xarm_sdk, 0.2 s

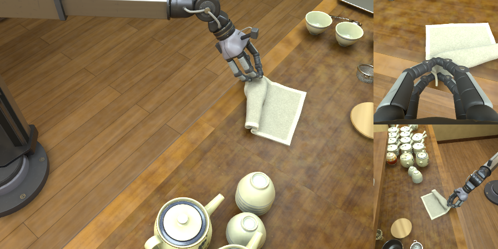R 269 1129 41, 33 57 -75, 87 -50 0, 0, tips 18 -3 147, 18 6 149, -18 8 148, -18 -7 148. Camera 1017 854 791, -61 6 -79, 9 100 1
arm.set_servo_cartesian([268.8, 1129.4, 41.4, 179.8, -41.0, 60.3])
arm.set_gripper_position(0)
arm.move_thumb(18.4, -3.0, 147.1)
arm.move_index(18.4, 5.9, 148.6)
arm.move_middle(-18.4, 8.2, 148.2)
arm.move_ring(-18.4, -7.0, 147.9)

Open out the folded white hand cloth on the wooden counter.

arm.set_servo_cartesian([268.9, 1129.7, 41.6, 179.9, -40.9, 60.2])
arm.set_gripper_position(3)
arm.move_thumb(18.4, 20.0, 132.1)
arm.move_index(18.4, -32.0, 122.6)
arm.move_middle(-18.4, -28.8, 123.2)
arm.move_ring(-18.4, 29.0, 122.9)
